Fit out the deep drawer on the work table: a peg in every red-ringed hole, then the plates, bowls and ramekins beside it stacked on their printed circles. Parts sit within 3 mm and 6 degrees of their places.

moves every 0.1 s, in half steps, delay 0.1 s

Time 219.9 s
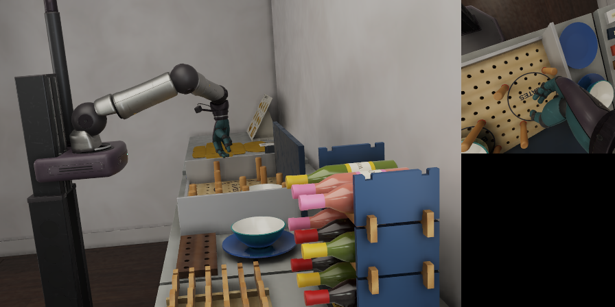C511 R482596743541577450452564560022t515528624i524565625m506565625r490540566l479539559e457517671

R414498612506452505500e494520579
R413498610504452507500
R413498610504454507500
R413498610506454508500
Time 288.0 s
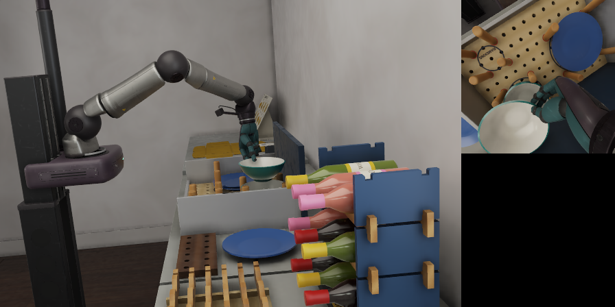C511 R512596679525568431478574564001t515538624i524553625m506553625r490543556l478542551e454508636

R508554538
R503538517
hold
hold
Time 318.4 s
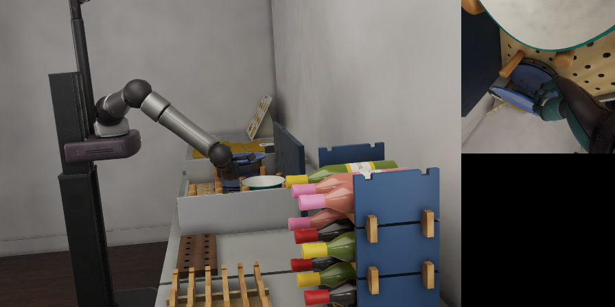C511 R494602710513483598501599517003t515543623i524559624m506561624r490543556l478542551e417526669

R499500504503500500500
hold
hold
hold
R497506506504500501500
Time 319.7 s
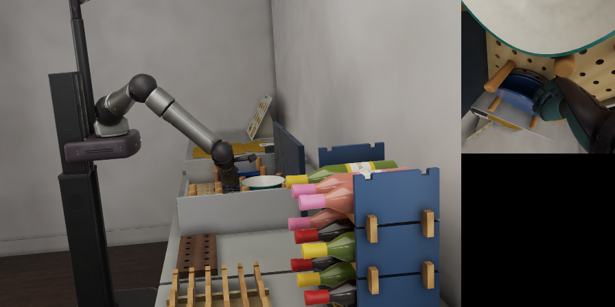C511 R494613713513513598495599488001t515544623i524560624m506561624r490543556l478542551e422519675

R499506510452500504500e524422556
R500504508451498503500t503522489i498492498m499490496e525424561
R499504507449498504500
R499502507449498504500
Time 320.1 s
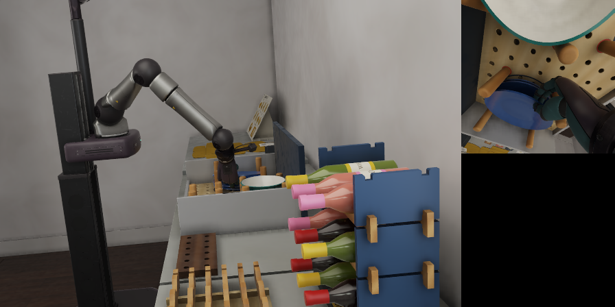C511 R494615713511537592494593464000t515547622i523561625m506561624r490543556l478542551e426506684

R499500507451500506500t503519490i499490496m500489495
R499502507453500506500
R499502507458500504500e530452585
R500502506465500503500e525464573
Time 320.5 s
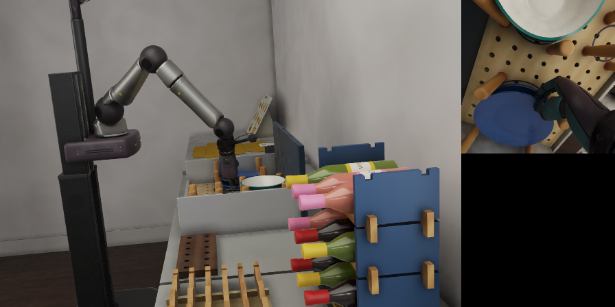C511 R494617714510560579491580441000t515548621i524561624m506561625r490543556l478542551e431497698

R499500504472500501500t503517492i498489497m499488495
hold
hold
hold
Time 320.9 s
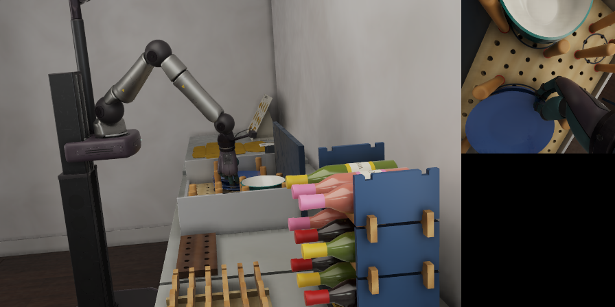C511 R494618714510569572491572432000t515548621i523562625m505561625r490543556l478542551e433493705

hold
R500498500499500501500
hold
Rt502516492i498488495m500487493
R497498500
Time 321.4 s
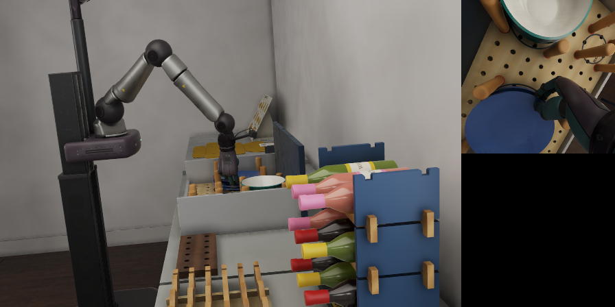C511 R494618714509570571490572431000t515548622i523561625m506561625r490543556l478542551e433493706

hold
hold
R497500500497500500500t501508497i499494498m500493497
R499502499t499500500i500500501m499500500
Rt500498500i500502500m500502500
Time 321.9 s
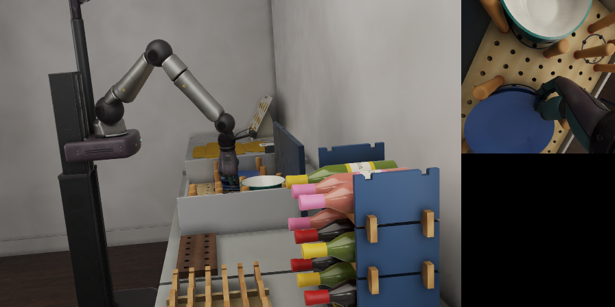C511 R494618714509570571490571431000t515547622i523562625m506562625r490543556l478542551e433493706

R499502499t500496500i500504500m500504500
Rt500496500m500503499
R497500497
hold
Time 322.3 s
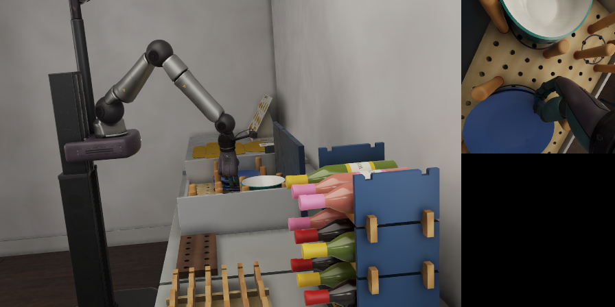C511 R494618714509570570490571430008t514543622i523567625m506566625r490543555l478542551e434493706

R497498494i500500499e495502490
R497496486
R495488479
R495464479
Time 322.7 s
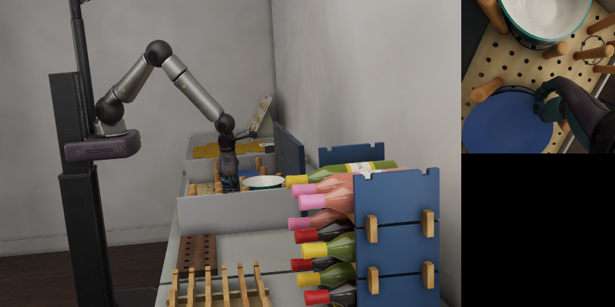C511 R494618712509570570490571430010t514543622i523568625m506567625r490543556l478542551e433494704

R497436486
R497410494t500493501i500498500m500498500r500498502l500499502
R497398500t500490502i500496501m501497500r500499503
R497404500t501490502r500498507l501498505
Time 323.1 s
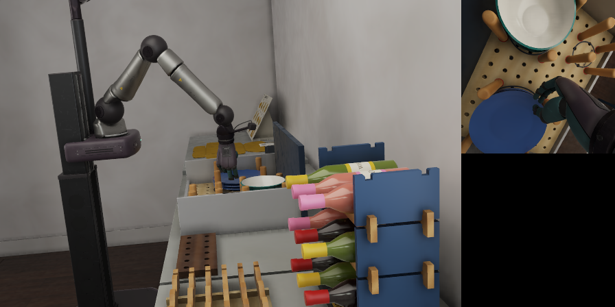C511 R493606710509571570490571430013t514538623i523566625m506565625r490541557l478541552e427487706

R497420500t501493501l501497504
R497448500l501498505
Rr500500502l501499504
Rt500499501r500500502
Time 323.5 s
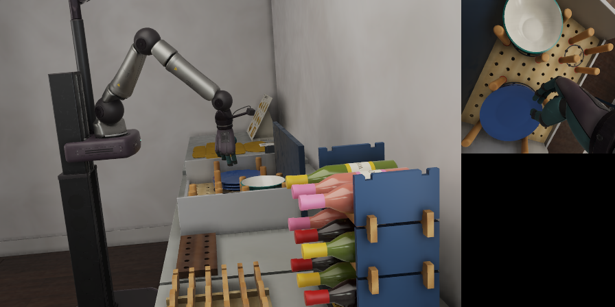C511 R493596710509571570490571430018t515531624i523563625m507564625r490540563l479539558e423481709

Ri501501500r500500502
Rr500500502
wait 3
R499500499
hold
R499500499
hold
hold
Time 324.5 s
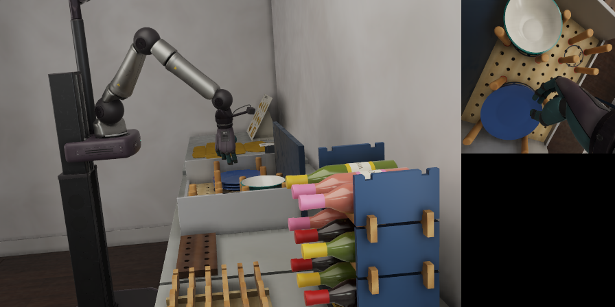C511 R493596710509570570490571430019t515530625i524564625m507564625r490540566l479539559e423482709

B500498500
B500493500
B500486500
B500478500
B500470500
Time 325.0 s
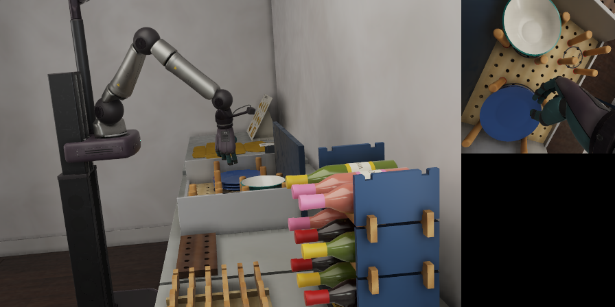C511 R493596706509571570490571430019t515530625i524564625m507564625r490540566l479539559e423482703

B500463500
B500457500
B500452499
B499447499
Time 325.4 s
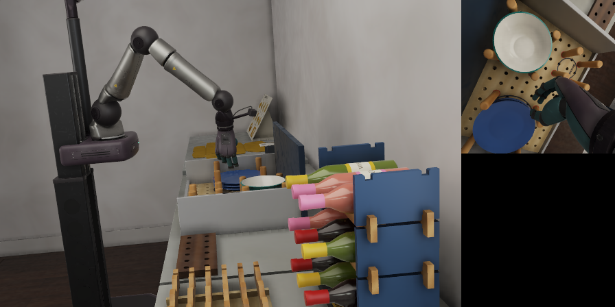C511 R494596689509571570490571430019t515530625i524564625m507564625r490540566l479539559e424482685

B499442500
B500438500
B500435500
B500432499
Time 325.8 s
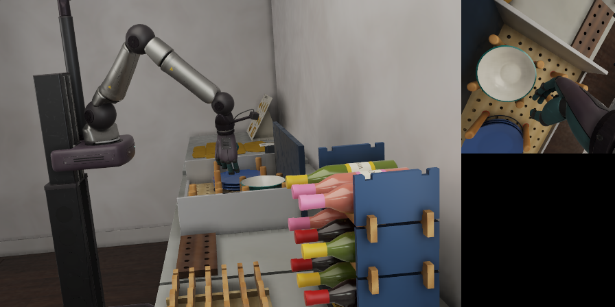C511 R495596659509570570490571430019t515530625i524564625m507564625r490540566l479539559e425482658

B500430499
B500429500
B500429500
B499429500
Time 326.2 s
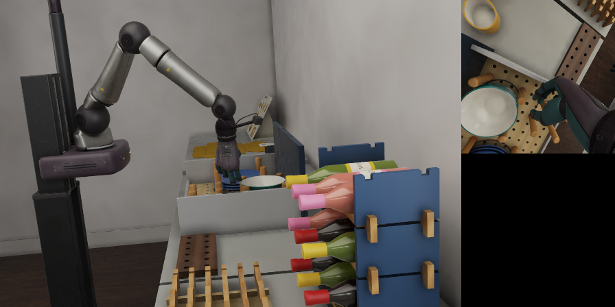C511 R496596632509570570490571430019t515530625i524564625m507564625r490540566l479539559e426482627

B499431499
B500433499
B500436500
B500439500
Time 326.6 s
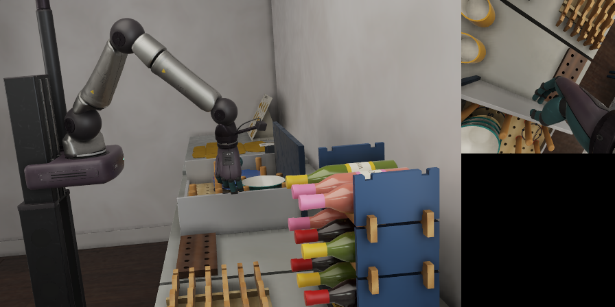C511 R497596601509570570490571430019t515530625i524564625m507564625r490540566l479539559e427482597

B500444500
B500449499
B500455500
B500461500
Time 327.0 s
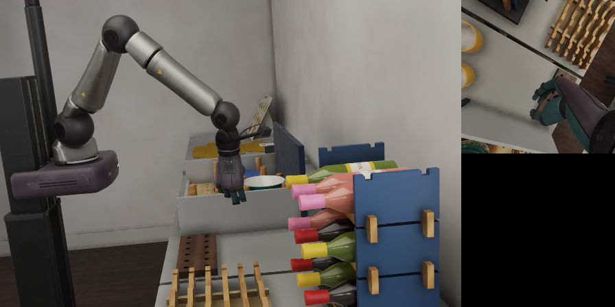C511 R498596577509570570490571430019t515530625i524564625m507564625r490540566l479539559e427482574

B500467500
B499474500
B499481500
B500489500
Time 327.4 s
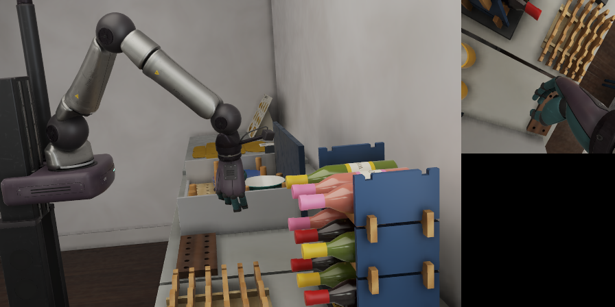C511 R498596563509570571490571430019t515530625i524564625m507564625r490540566l479539559e428481562

hold
hold
hold
hold
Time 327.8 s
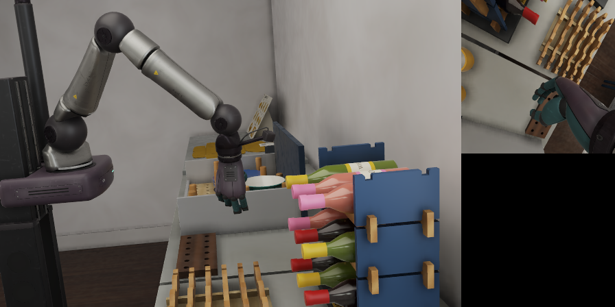C511 R498596563509570570490571430019t515530625i524564625m507564625r490540566l479539559e428482562

hold
R506498505497492500500t500493500i500506500m500507501
R517498514494482500500t500481500i500518500m500518501
R530498520489472500500t500471499i499527500m500529500
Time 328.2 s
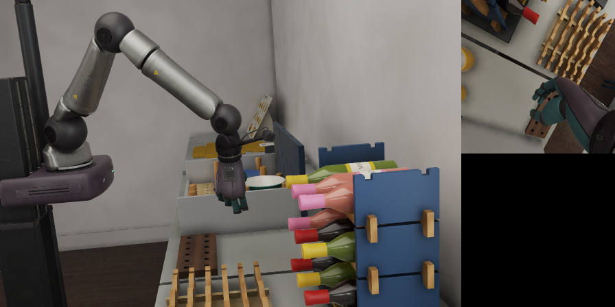C511 R499596563508571570491571430026t515527625i524567626m507567626r490540566l479539559e429482562

R539498526487464499500t501469500i499531500m500535500
R543496530484458499500t500477499i499522499
R546496532484456499500t500485498m500514499
R546496532486454498500i500505498
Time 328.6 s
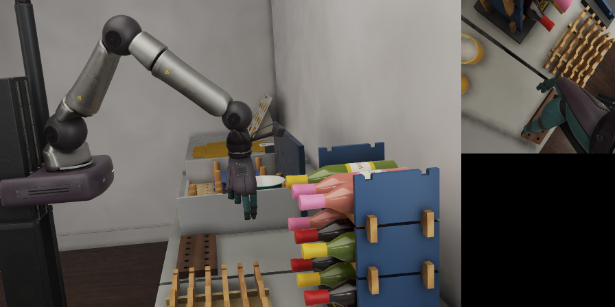C511 R504596567494576565506565425095t515493624i523601626m507604626r490540566l479539559e434485566

R546496532484454496500
R546498532486454495500
R546498535484454493500
R546498535484454493500
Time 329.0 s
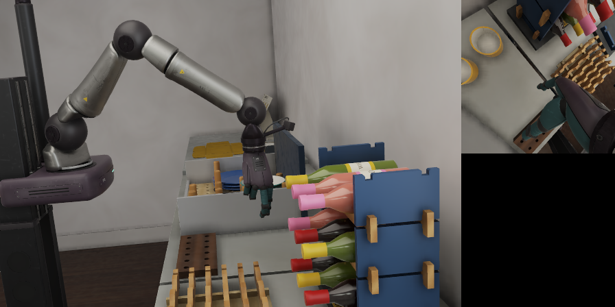C511 R513596572479582554530558424096t515488623i523601626m507607625r490540566l479539559e439488570

R545498534486454492500
R545496534486454492500
R544496533487454491500
R545498534488454489500
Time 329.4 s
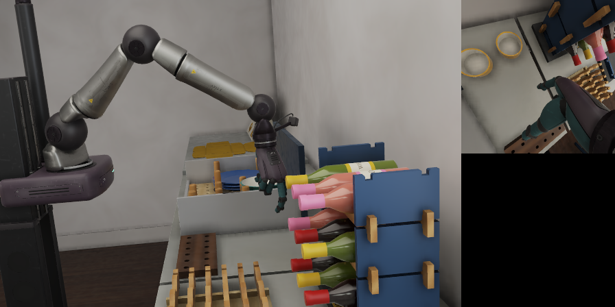C511 R519596577471586542549551429096t515488623i523601626m507607625r490540566l479539559e443490574

R545498534488456489500e519518512
R544498533490456488500
R544500533490454488500
R544500533490454485500
